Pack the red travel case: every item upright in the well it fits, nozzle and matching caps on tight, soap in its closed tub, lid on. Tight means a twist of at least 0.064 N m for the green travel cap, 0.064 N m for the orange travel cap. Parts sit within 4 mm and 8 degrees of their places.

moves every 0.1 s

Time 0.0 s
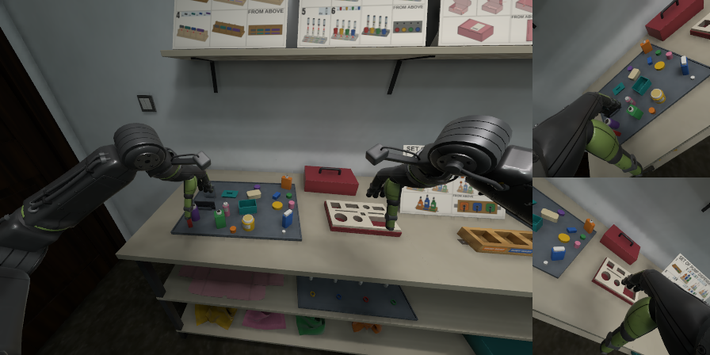C531 R570568334500600501517499598096t515488623i521606624m504606625r487607622l472604602e620553266 L454575348499600500482500402096t515512623i521394624m504394625r487393622l472396602e389564295 E510530

R500499499 L500499499
R500496499 L500496499
R500490499e500491500 L500489499e501491501
R500482499e500483500 L500481499e500482500
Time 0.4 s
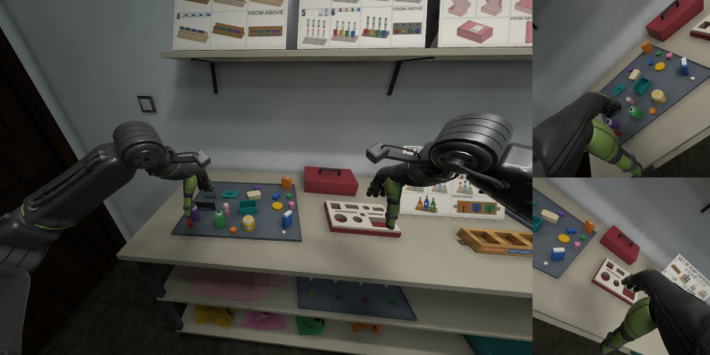C531 R570567334500600500517500598096t515488623i521606624m504606625r487607622l472604602e620554267 L454574348499600500482499402096t515512623i521394624m504394625r487393622l472396602e389565295 E510530

R500475499e500478501 L500475499e501478501
R500473498e499476501 L500474498e501477501
R500476499e499478501 L500476498e501478501
R500479499e500480501 L500479499e501480501
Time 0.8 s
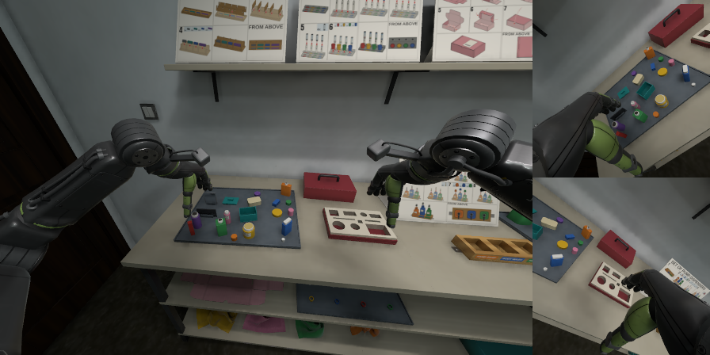C531 R570566334500600501517499598096t515488623i521606624m504606625r487607622l472604602e620553267 L454573348499600500482500402096t515512623i521394624m504394625r487393622l472396602e389564295 E510530

R500482498e501482499 L500483499e500482499
R500488498e501487499 L500489499e499486498
hold
R500500499
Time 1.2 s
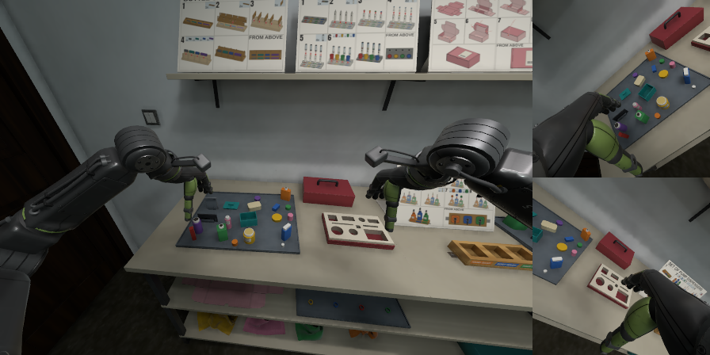C531 R570569334500600501517499598096t515488623i521606624m504606625r487607622l472604602e620554266 L454576348499600499482499402096t515512623i521394624m504394625r487393622l472396602e389565294 E510530

hold
hold
hold
hold
Li501500500r500508501l500501501
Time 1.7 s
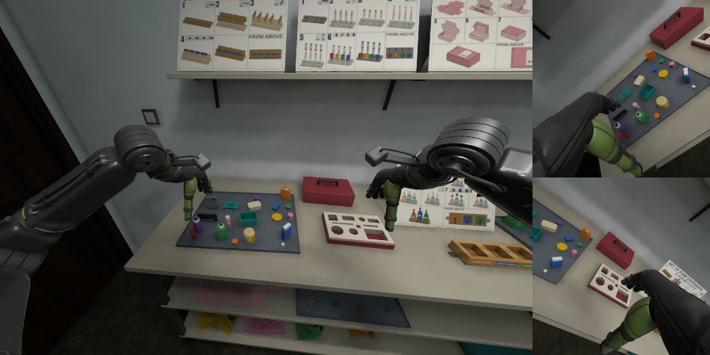C531 R570569334500600501517499598096t515488623i521606624m504606625r487607622l472604602e620554266 L454576348499600500482499402096t515512623i521394624m504394625r487393622l472396602e389565295 E510530

Li502500500m501500500r500538496l502520507
Li502500500m502500500r502562471l505552498
Lr502552451l507562471
Lr503524452l505539452
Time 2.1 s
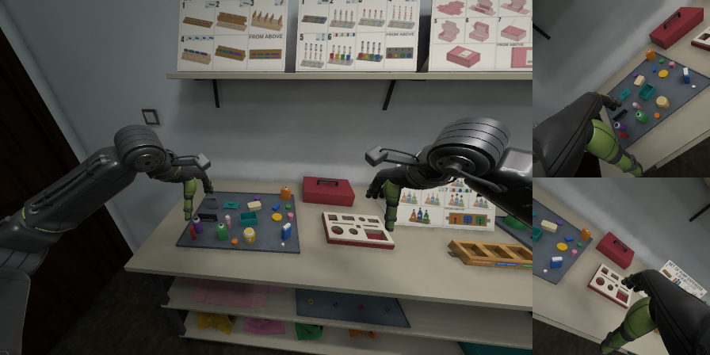C531 R570569334500600501517499598096t515488623i521606624m504606625r487607622l472604602e620554266 L454576348499600500482499402096t515512623i523394624m506394625r490459583l478459587e389565295 E510530

Ll502512465
Ll500499484
hold
R503496494 L499501501t500489501i500515501m500512500l500499497
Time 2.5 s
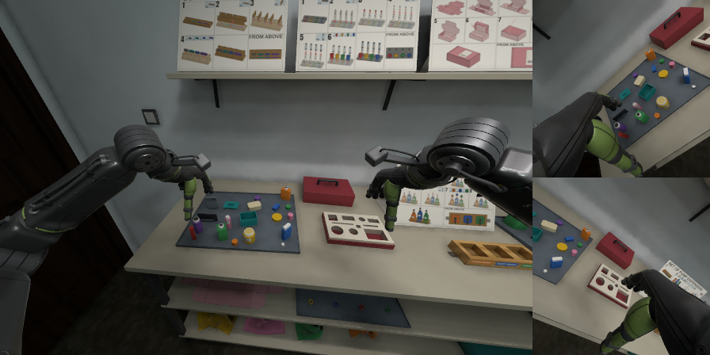C531 R570569334500600501517499598096t515488623i521606624m504606625r487607622l472604602e620554266 L454576348499600500482499402096t515512623i523394624m506394625r490460567l478461561e389565295 E510530

R507490487 L497505505t500488501
R513482477 L495509510500499500500t500487501i501512500m500512500
R519475468 L493513514t500488500i501511500m500512500
R524469461 L492516516501499500500t500488500i500512500m500512500
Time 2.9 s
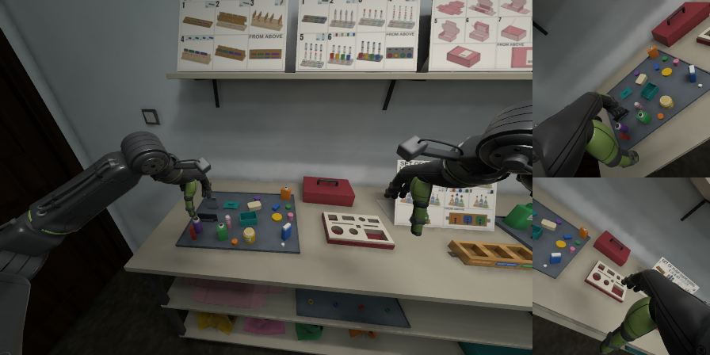C531 R576560322500600501517499598096t515488623i521606624m504606625r487607622l472604602e624551260 L451581354499600499483499401065t515494625i524415626m506412625r490460566l478461560e389566294 E510530

R526465456e514485466 L491517518501499500500t500489500i500512500m500512500
R526464455e513484463 L491517518500499500500t500489500i500512500m500512500
R527464454499500500500e510484463 L491517518500498500500t500490500i500512500m500512500
R526465456e508487465 L491517519t500490500i500512500m500512500
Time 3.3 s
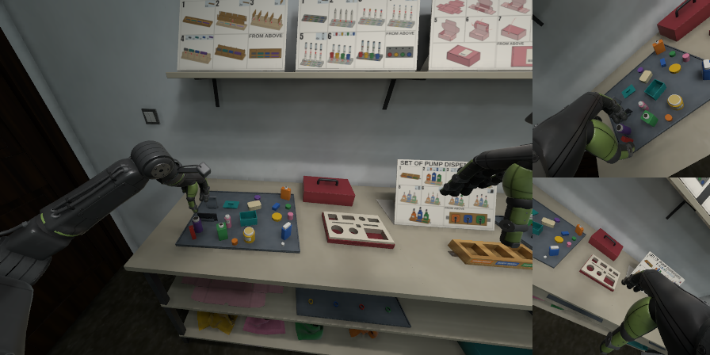C531 R588544303500600501518499598096t515488623i521606624m504606625r487607622l472604602e630544244 L447588362500600499485499401036t515481625i524431626m506428625r490460566l478461560e389569294 E510530

R524468459e505490471 L491517519501499500500t500490500i500506500m500511500
R520473465e503492477 L490517519501499500500t500490500i500504500m500505500
R515479474499500500500e501493485 L490517519t500498499i500503499m500502499
R509487484 L490518518500499500500t501488497i499508498m500507498r500500498l501500498
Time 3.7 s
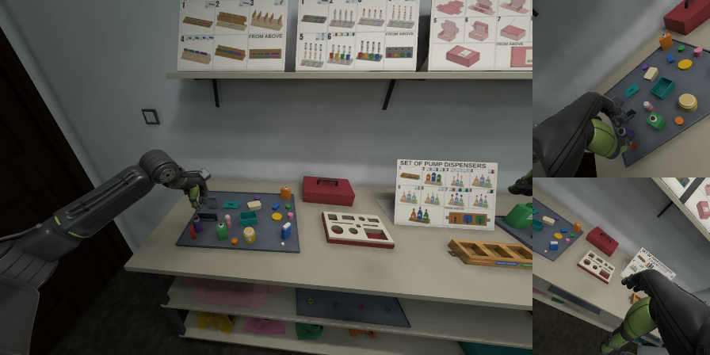C531 R595535291500600501517499598096t515488623i521606624m504606625r487607622l472604602e632541233 L444595370500600500486500401021t515472624i524437625m506435625r490460566l478461560e389572294 E510530

R503494493 L490518518500498500500t500496499i500502499m500502499r500500499l501500499
R500498498 L491517519t501487497i499505499m500506498r500500498l500500498
L491517519501499500500t499503501i500496501m500498501r500500501l500500501
L490516518t500498500i500501500m500502500r499500500l500501500
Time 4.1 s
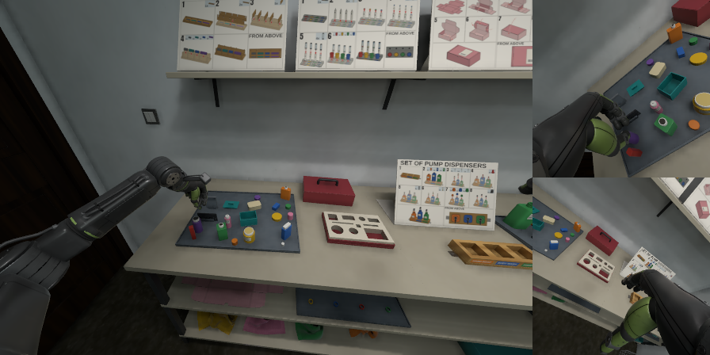C531 R596534289500600500517500598096t515488623i521606624m504606625r487607622l472604602e632541232 L439605380500600499488499401010t515464623i523440625m506439624r490460565l479461559e392575295 E510530

L491516518501499500500t499507502i501496501m500497502r500500501l500500501
L491517518501498500500e507503506
L491518518t500504501
L490517518501499500500
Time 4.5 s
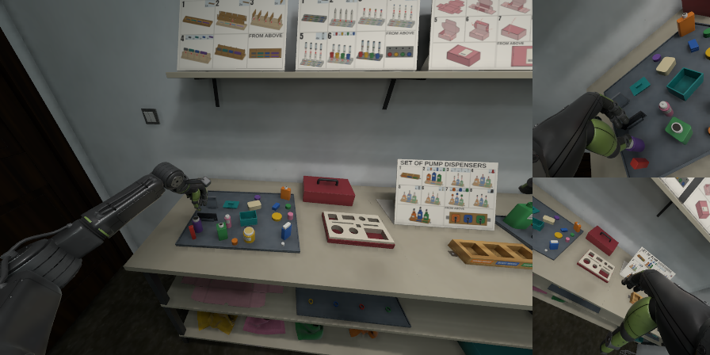C531 R596533289500600500517500598096t515488623i521606624m504606625r487607622l472604602e632541232 L435612388500600500490500400016t515469624i524437625m506438626r490460566l478461559e395576298 E510530

L490518518500499500500
L491518518500499500500
L491518518501498500500
L491518518
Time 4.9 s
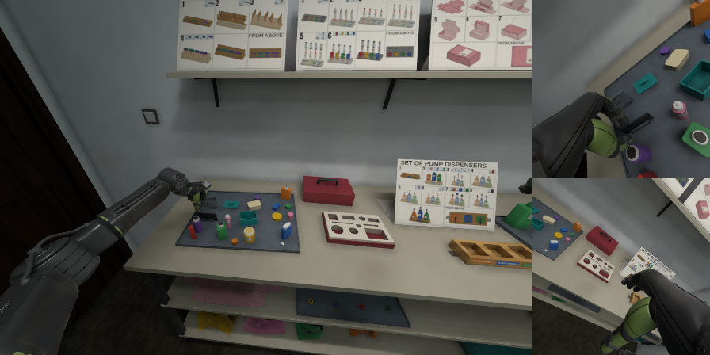C531 R596533289500600500517500598096t515488623i521606624m504606625r487607622l472604602e632541232 L431621397500600500492500400017t515469624i524437625m506437626r490460566l478461559e400579301 E510530

L491518517
L492517515501499500500
L494515512
L496511507
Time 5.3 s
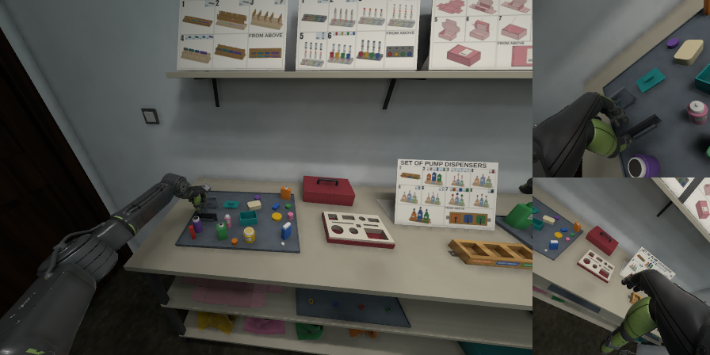C531 R596533289500600500517500598096t515488623i521606624m504606625r487607622l472604602e632541232 L428629403501600500493500400017t515469624i524437625m506437626r490460566l478461559e407581305 E510530

L498504502
hold
hold
hold
hold
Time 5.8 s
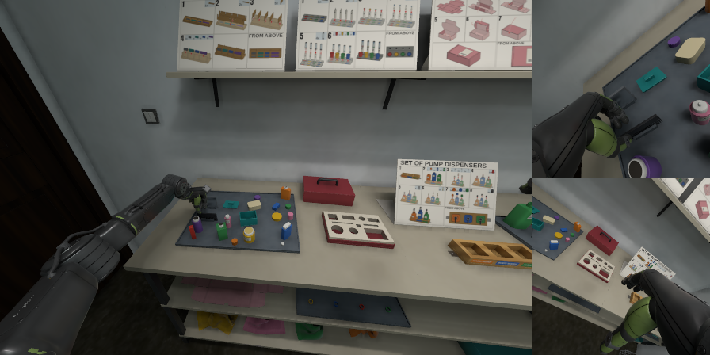C531 R596533289500600500517500598096t515488623i521606624m504606625r487607622l472604602e632541232 L428629404500600500493500400017t515469624i524437625m506437626r490460566l478461559e407581305 E510530

R500498498 L500498499
hold
R499498498
L499498498
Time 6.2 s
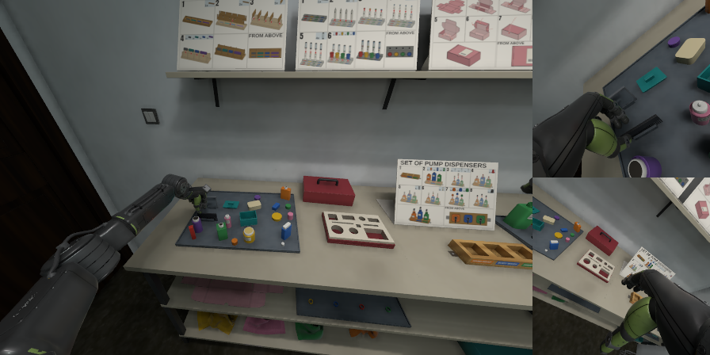C531 R596533289500600500517500598096t515488623i521606624m504606625r487607622l472604602e631540232 L428629404500600500493500400017t515469624i524437625m506437626r490460566l478461559e407581305 E510530

hold
L500500499
L503508500
L505516500
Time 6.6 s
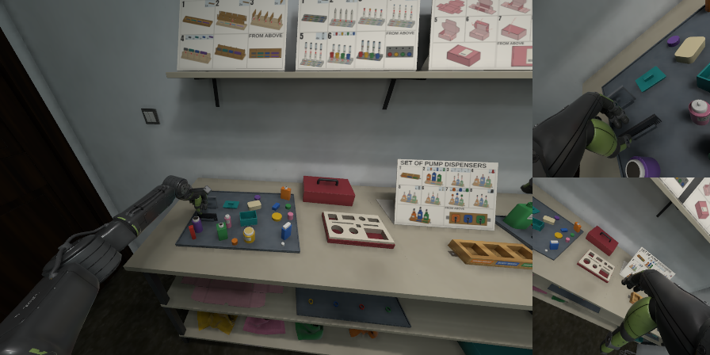C531 R596533289500600500517500598096t515488623i521606624m504606625r487607622l472604602e632540232 L428630404500600500493501400017t515469624i524437625m506437626r490460566l478461559e408582305 E510530

L505517500
L504513500499500501500
L502506499
hold
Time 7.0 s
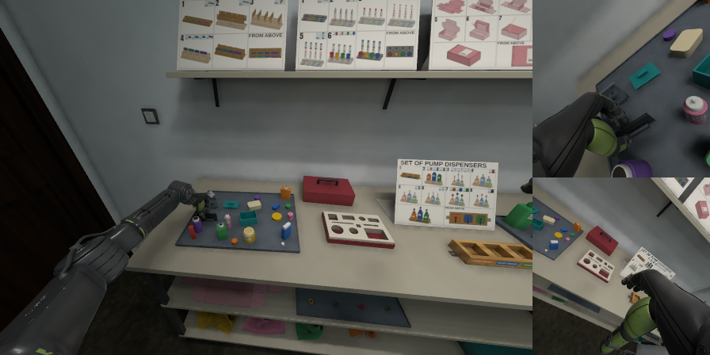C531 R596533289500600500517500598096t515488623i521606624m504606625r487607622l472604602e631540232 L430636404500600499493499400017t515469624i524437625m506437626r490460566l478461559e411584306 E510530

hold
Lt500495500i500505500m500506500
hold
Li500505500m500506499
Lt500496500i500505500m500506499
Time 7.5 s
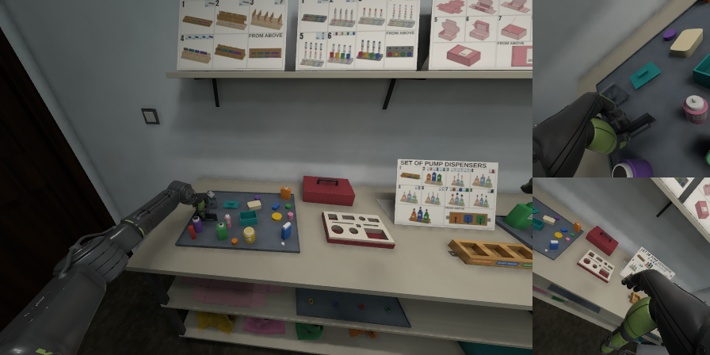C531 R596533289500600500517500598096t515488623i521606624m504606625r487607622l472604602e631540232 L430636404499600499493499400008t515465624i524442625m506443626r490460566l478461559e410584306 E510530

L500499499t500496500i500505500m500505500
Lt500496500i500505500m500502500
Lt500498499i499501499
Lt501492497i499503498m500503497r500500499l500500499
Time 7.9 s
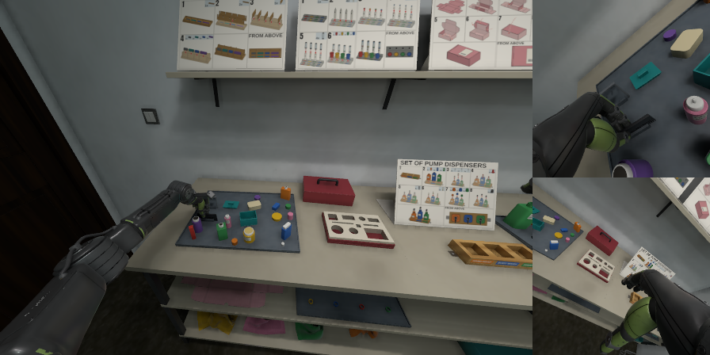C531 R596533289500600500517500598096t515488623i521606624m504606625r487607622l472604602e631540232 L430636404499600499493499400002t515463625i524446626m506446626r490460566l478461559e410584306 E510530

Lt501487495i498505497m500506496r500500497l501500497
Lt501486495i498506498m500507497
Lr500500497l501499497
Lt501488496r500500497
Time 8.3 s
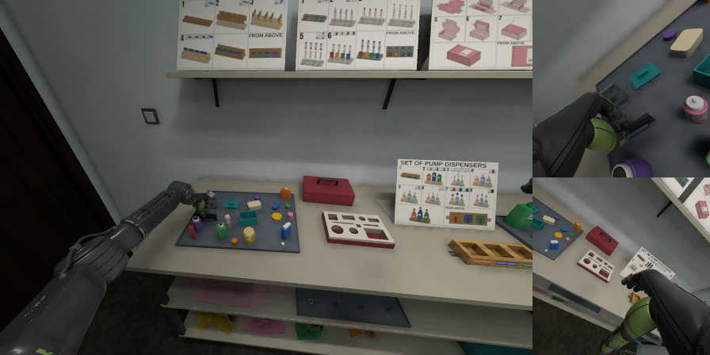C531 R596533289500600500517500598096t515488623i521606624m504606625r487607622l472604602e631540232 L430636404499600499493499400001t515462624i523446625m507446625r490460563l479460556e411584306 E510530

Lr500500497l500500498
Lr500500497l500500498
hold
L499498499r500499497l500499498
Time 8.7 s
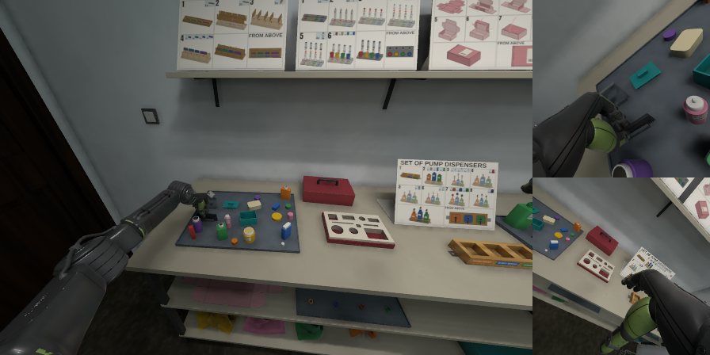C531 R596533289500600500517500598096t515488623i521606624m504606625r487607622l472604602e631540232 L430636404499600499493499400001t515462624i523446625m507446625r491460559l479460554e410584306 E510530

L500491499
L500483499
L500477499r499499499l500499498
L500472499
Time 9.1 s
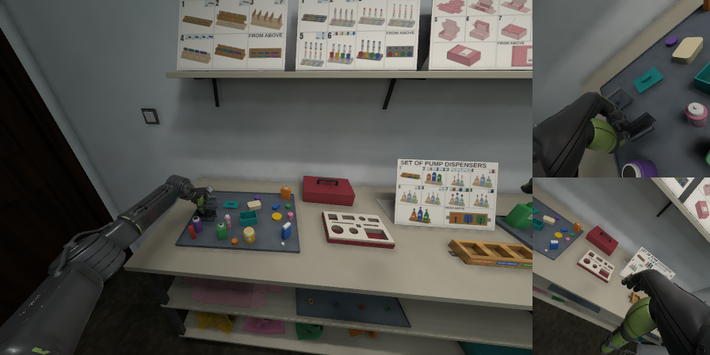C531 R596533289500600500517500598096t515488623i521606624m504606625r487607622l472604602e631540232 L430629404499600499493499400000t515462624i523446625m507447625r490459557l478459551e409582306 E510530

L500462499
L500455499r500498499e496480503
L500457499e498480504
L500466499500501499500e500485504
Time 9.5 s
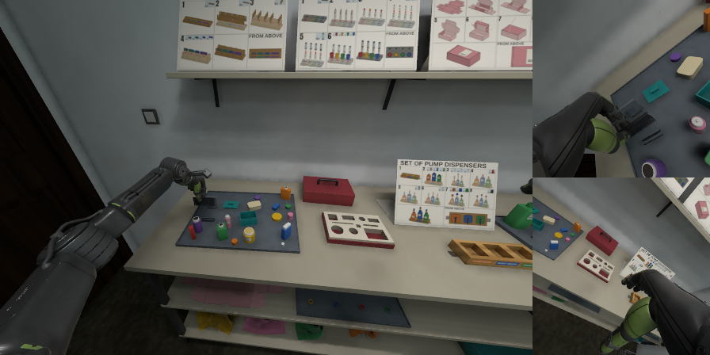C531 R596533289500600500517500598096t515488623i521606624m504606625r487607622l472604602e632541232 L430612404500600500493500400000t515462624i523446625m507447625r490457556l478458551e407575307 E510530

L500481499
L499494499500500500500
hold
hold
hold
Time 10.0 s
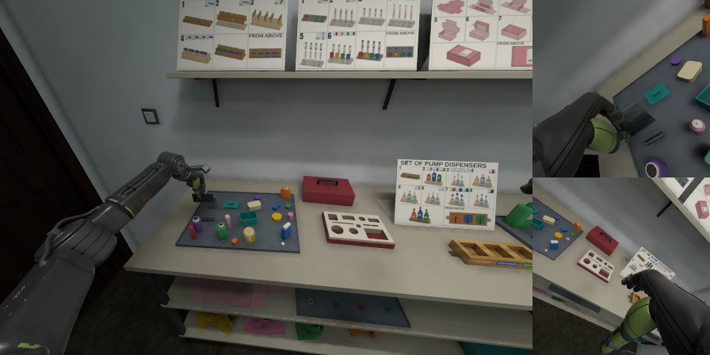C531 R596533289500600500517500598096t515488623i521606624m504606625r487607622l472604602e632540232 L430609404500600500492500400000t515462624i523446625m507447625r490457556l478458551e407573308 E510530

B506496496
B516490490
B528483483
B537478478
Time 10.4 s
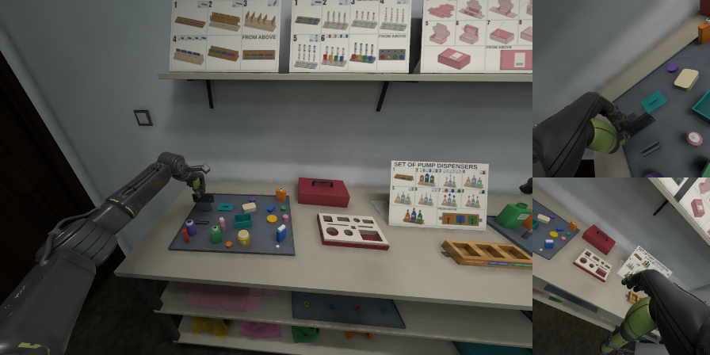C531 R596532289501600501517499598096t515488623i521606624m504606625r487607622l472604602e634541234 L431609405501600500493500400000t515462624i523446625m507447625r490457556l478458551e410573310 E510530

B544473473
L503500502 B547471470
B548470470
Li500505498m499507496 B546471472
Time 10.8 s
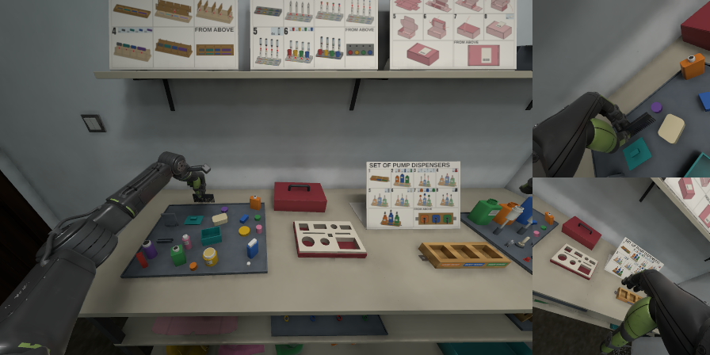C531 R596533289500600500517500598096t515488623i521606624m504606625r487607622l472604602e631540231 L430610404500600499492499400000t515462624i523446625m507447625r490457556l478458551e407573307 E510530

B540475475
B532480479
B523486485
B512493493
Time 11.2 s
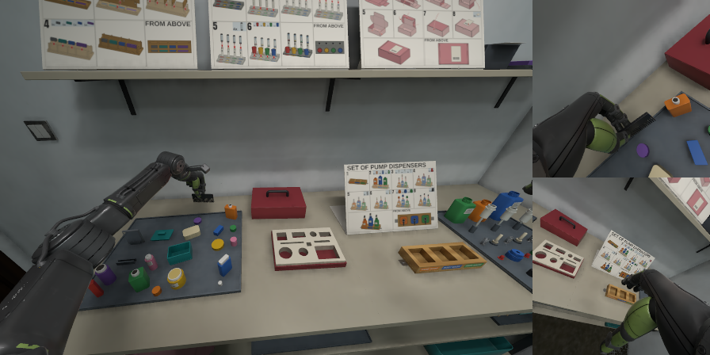C531 R596533288499600500517500598096t515488623i521606624m504606625r487607622l472604602e630540230 L430609403499600499493499400000t515462624i524446625m506447625r490457556l478458551e405573306 E510530

hold
hold
hold
hold
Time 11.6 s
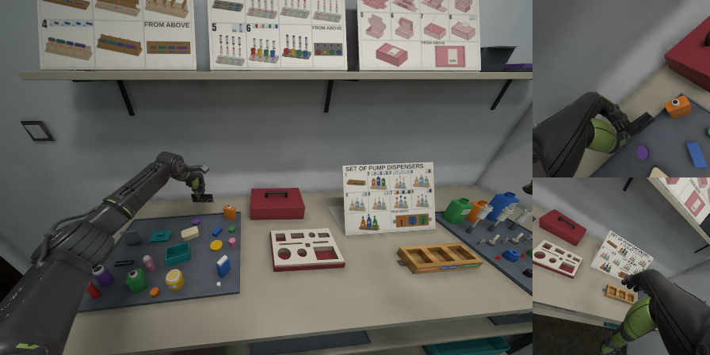C531 R595533288500600500517500599096t515488623i521606624m504606625r487607622l472604602e632540232 L430609404500600500493500400000t515462624i524446625m506447625r490457556l478458551e407573308 E510530

hold
hold
hold
hold
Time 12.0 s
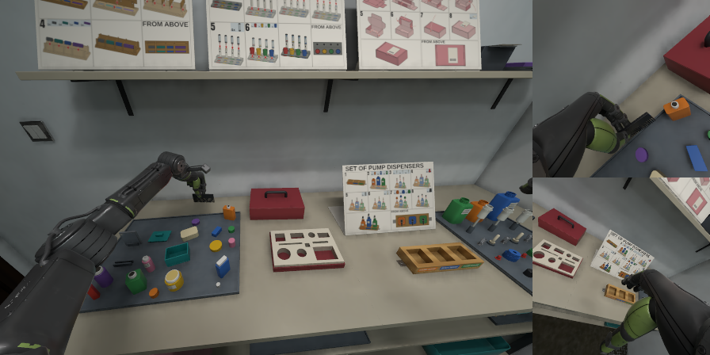C531 R596533289500600500517500598096t515488623i521606624m504606625r487607622l472604602e631540232 L430609404500600499492499400000t515462624i524446625m506447625r490457556l478458551e407573308 E510530

hold
L501499498
L514501494
L529504488500499501500
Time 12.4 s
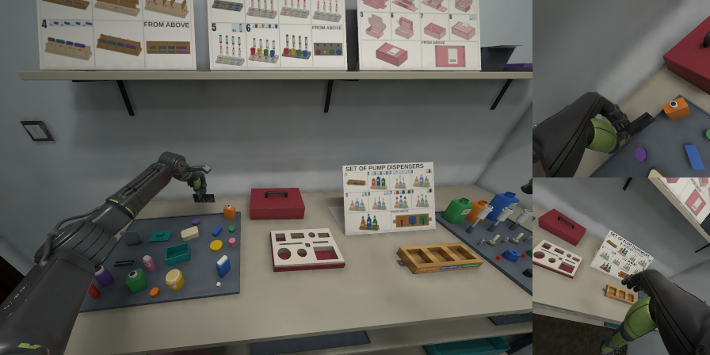C531 R596533289500600500517500598096t515488623i521606624m504606625r487607622l472604602e632540232 L433609403500600500493500400000t515462624i524446625m506447625r490457556l478458551e407573308 E510530

L543507481500498502500
L553508477500497502500
L559509475500497502500
L561509474500497502500
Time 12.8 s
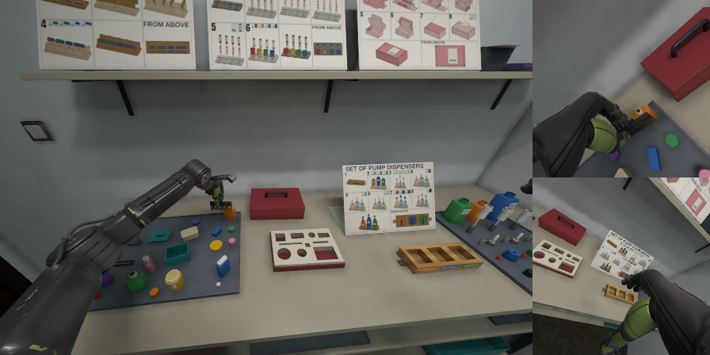C531 R596533289500600500517500598096t515488623i521606624m504606625r487607622l472604602e632540232 L454613394497600500497500400000t515462624i524446625m506447625r490457556l478458551e410578308 E510530

L560509474e524507510
L561510474499498501500e529506511
R499499499 L560509475500497502500
L561509474500497502500
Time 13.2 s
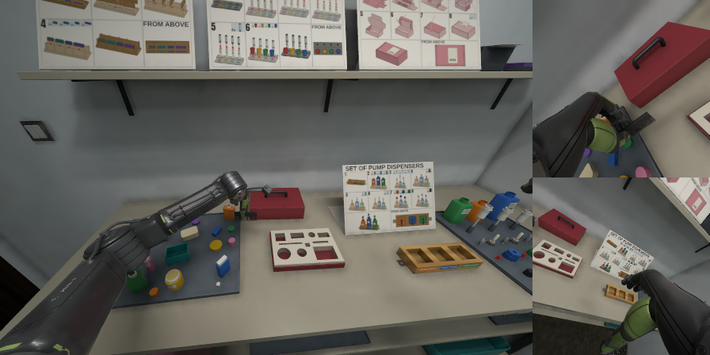C531 R596533289500600500517500598096t515488623i521606624m504606625r487607622l472604602e631540232 L481618383494600500501500400000t515462624i524446625m506447625r490457556l478458551e423582312 E510530

L560510474499497502500
L560510474499497502500
L558510475500498502500e549503504
L555509476500498502500e548501501
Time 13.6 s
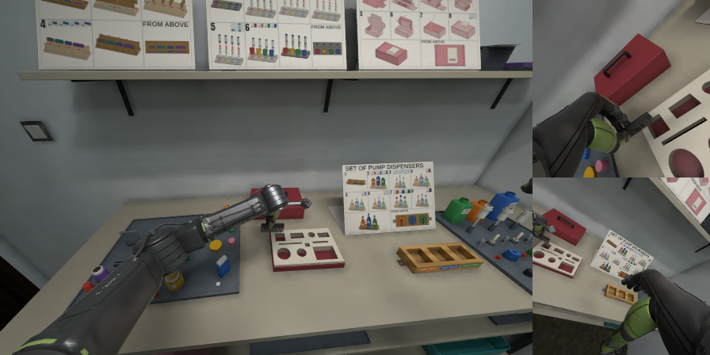C531 R596533289500600500517500598096t515488623i521606624m504606625r487607622l472604602e631540232 L504622373491600499505499400000t515462624i524446625m506447625r490457556l478458551e443585315 E510530

L544506480500498501500e542502498
L533504484500498501500e533500497
L517502491
hold
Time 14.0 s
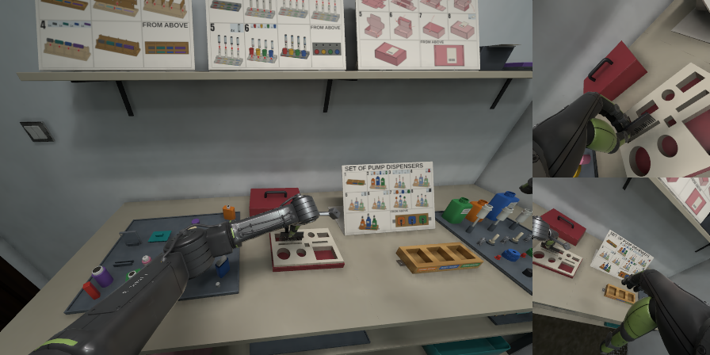C531 R596533289500600500517500598096t515488623i521606624m504606625r487607622l472604602e631540232 L522625366489599499508500400000t516462624i524446625m506447625r490457556l478458551e457585314 E510530

hold
hold
hold
hold
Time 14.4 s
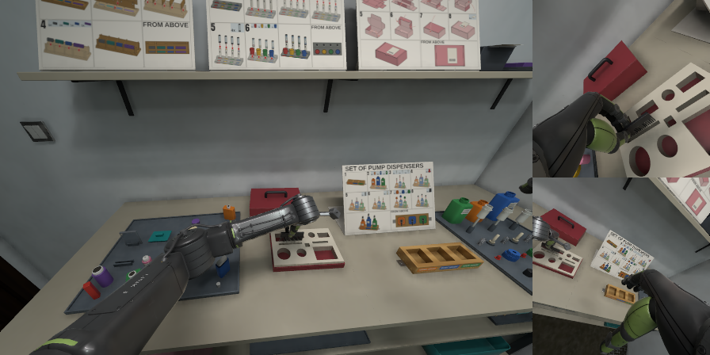C531 R596533289500600500517500598096t515488623i521606624m504606625r487607622l472604602e631540232 L522625366489599499508500400000t516462624i524446625m506447625r490457556l478458551e457585314 E510530

L499501500501504499500
L497504500502508498500
hold
hold
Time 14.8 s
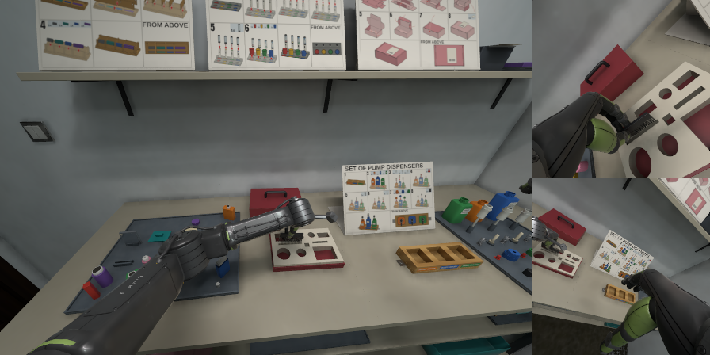C531 R596533289500600500517500598096t515488623i521606624m504606625r487607622l472604602e631540232 L522627366491600501501501400000t516462624i524446625m506447625r490457556l478458551e453587314 E510530

hold
hold
L500501499
L499502499500500501500
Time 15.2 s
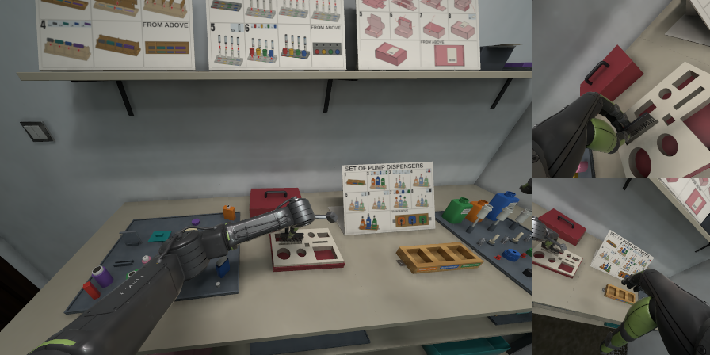C531 R596533289500600500517500598096t515488623i521606624m504606625r487607622l472604602e631540232 L522627366491600501501501400000t516462624i524446625m506447625r490457556l478458551e454587314 E510530

L499503498
L499503499
L499504499
L499503499
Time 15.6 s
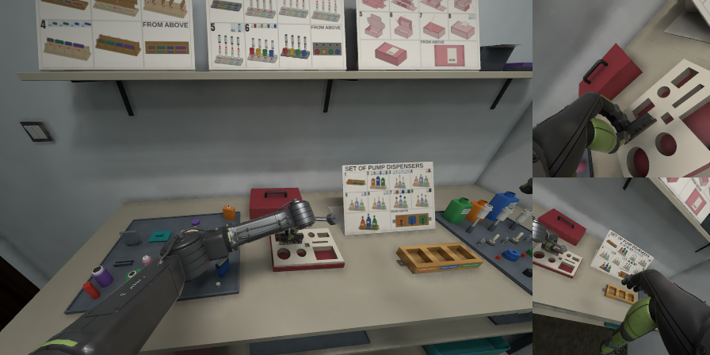C531 R596533289500600500517500598096t515488623i521606624m504606625r487607622l472604602e631540232 L522629366490599501501501400000t516462624i524446625m506447625r490457556l478458551e454587314 E510530

L499503499
L499502499
L499501499500500499500
L499500499500500497500
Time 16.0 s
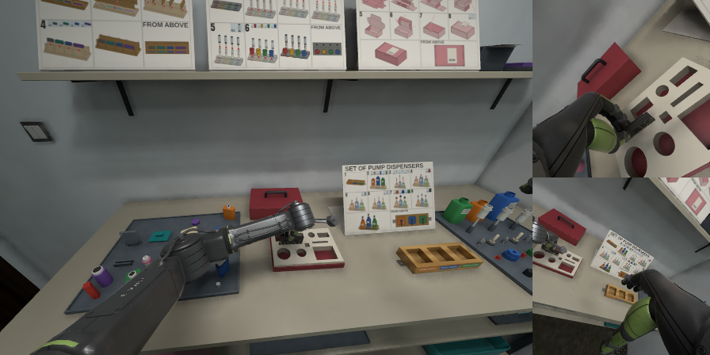C531 R596533289500600500517500598096t515488623i521606624m504606625r487607622l472604602e631540232 L522630366490600501500501400000t516462624i524446625m506447625r490457556l478458551e454588313 E510530

L498500500500500496500
L497501499500500496500
L497501499500500496500
L497501499501500496500
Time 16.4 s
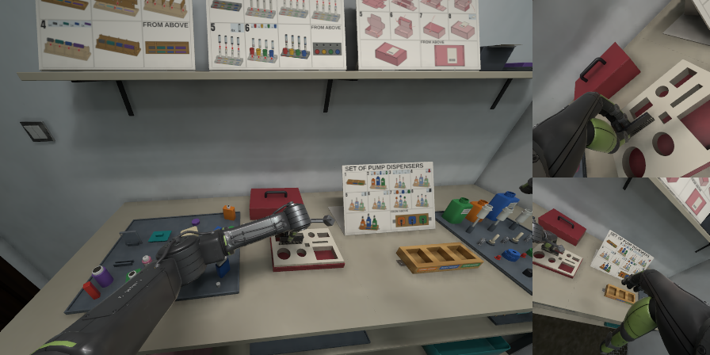C531 R596533289500600500517500598096t515488623i521606624m504606625r487607622l472604602e631540232 L522631366496600501501501400000t515462624i524446625m506447625r490457556l478458551e451590313 E510530

L497501499501500497500
L497501499500500497500
hold
L498499499
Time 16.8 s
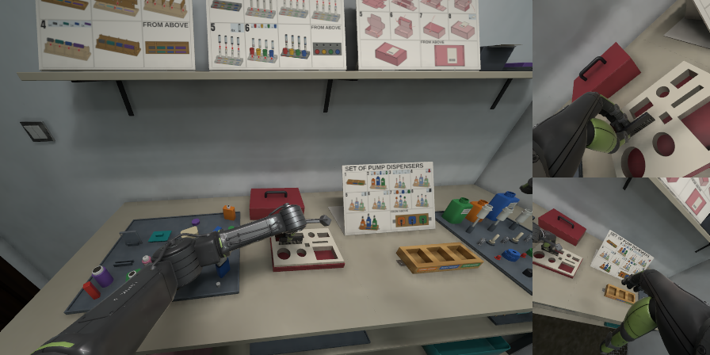C531 R596533289500600500517500598096t515488623i521606624m504606625r487607622l472604602e631540232 L521632366500600501501501400000t516462624i524446625m506447625r490457556l478458551e449591312 E510530

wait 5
L498499499
hold
hold
hold
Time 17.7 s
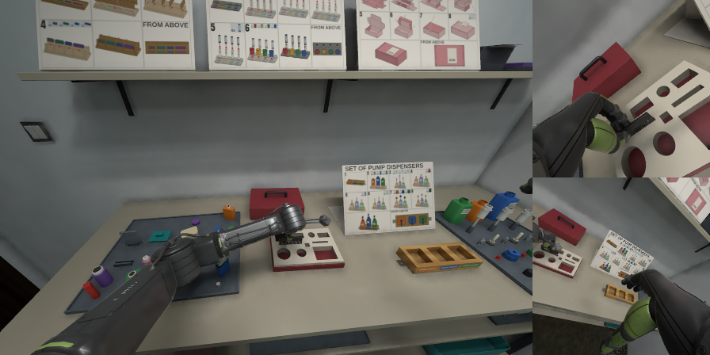C531 R596533289500600500517500598096t515488623i521606624m504606625r487607622l472604602e631540232 L521632366500600501501501400000t516462624i524446625m506447625r490457556l478458551e449591312 E510530

L499506499
L499513499
L499512499
L499507500t500491497i499503499m499505498
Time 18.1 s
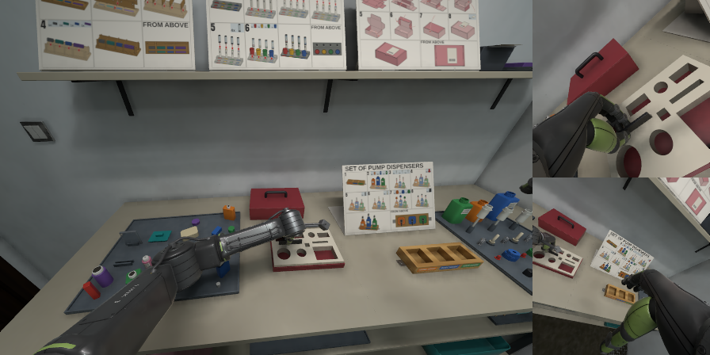C531 R596533289500600500517500598096t515488623i521606624m504606625r487607622l472604602e631540232 L521637366500600501501501400000t516462624i524446625m506447625r490457556l478458551e449593312 E510530

Lt500497499i500501499m500502499
Lt500501500i500499500m500499500
Lt500503500i500497500m500497500
Lt500504500i500496500m500496500
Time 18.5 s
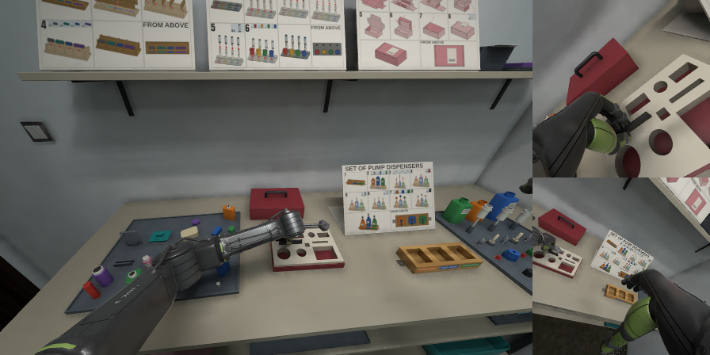C531 R596533289500600500517500598096t515488623i521606624m504606625r487607622l472604602e631540232 L521637366500600501501501400004t515464624i524444625m506445625r490457556l478458551e449593312 E510530

hold
Lt500501500i500497500m500496500r500501502l500501501
Lr500502506l500502505
Lr500501504l500502504
